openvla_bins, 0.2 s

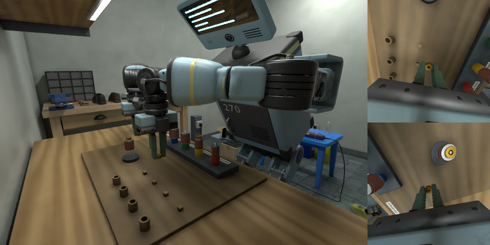R -179 38 745, 1 97 25, -89 12 -44, 16. L -74 91 549, 2 97 25, 84 -15 52, 17. Base. Camera 308, -3 -97 -25

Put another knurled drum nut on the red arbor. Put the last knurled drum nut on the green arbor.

148 122 121 127 57 109 23 149 118 129 126 57 109 22 128 128 128
